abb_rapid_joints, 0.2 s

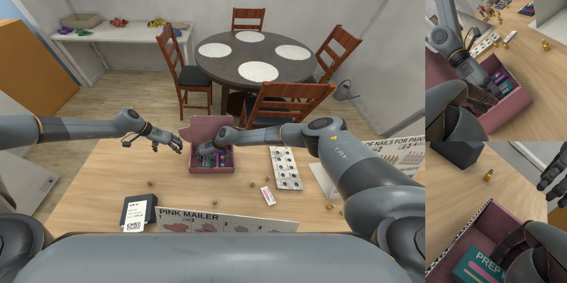R joints 66 31 -108 66 -35 26 95, 495 36 31, -1 1 -100, 0 100 1, 43, tips 18 15 124, 26 74 125, 6 74 124, -15 74 121. L joints 72 73 -112 89 -26 41 73, 491 219 135, 0 -1 -100, 0 100 -1, 96, tips 17 12 122, 29 -106 124, 6 -107 125, -18 -107 121. Torso joints 798. Base. Head 0 54. Camera 122 0 722, 58 0 -81, 0 -100 0
T_ROB_R: MoveAbsJ [66.2,30.9,-107.7,66.5,-35.1,26.1,94.7], vmax, fine, tool0;
T_ROB_R: g_MoveTo 42.9;
T_ROB_R: Set_thumb [17.9,14.7,123.8];
T_ROB_R: Set_index [26.0,73.9,125.2];
T_ROB_R: Set_middle [5.6,74.1,124.4];
T_ROB_R: Set_ring [-15.0,74.2,120.8];
T_ROB_L: MoveAbsJ [71.9,72.9,-111.8,89.1,-26.1,40.7,73.2], vmax, fine, tool0;
T_ROB_L: g_MoveTo 96.0;
T_ROB_L: Set_thumb [17.3,12.3,121.6];
T_ROB_L: Set_index [29.0,-105.8,123.5];
T_ROB_L: Set_middle [5.6,-107.2,124.8];
T_ROB_L: Set_ring [-18.0,-107.2,121.3];
Set_torso [797.6];
Set_base [0.0,0.0,0.0];
Set_head [0.0,54.5];

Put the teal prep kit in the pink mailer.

T_ROB_R: MoveAbsJ [64.7,30.0,-107.3,64.9,-34.9,25.8,93.3], vmax, fine, tool0;
T_ROB_R: g_MoveTo 28.3;
T_ROB_R: Set_thumb [19.8,32.4,120.8];
T_ROB_R: Set_index [25.0,62.4,123.1];
T_ROB_R: Set_middle [5.6,69.6,123.4];
T_ROB_R: Set_ring [-15.0,73.0,120.6];
T_ROB_L: MoveAbsJ [71.9,73.0,-111.8,89.1,-26.1,40.6,73.3], vmax, fine, tool0;
T_ROB_L: Set_thumb [17.4,12.1,121.7];
T_ROB_L: Set_index [29.0,-106.1,123.6];
T_ROB_L: Set_middle [5.6,-107.5,124.2];
T_ROB_L: Set_ring [-17.9,-107.4,121.3];
Set_head [0.0,54.4];
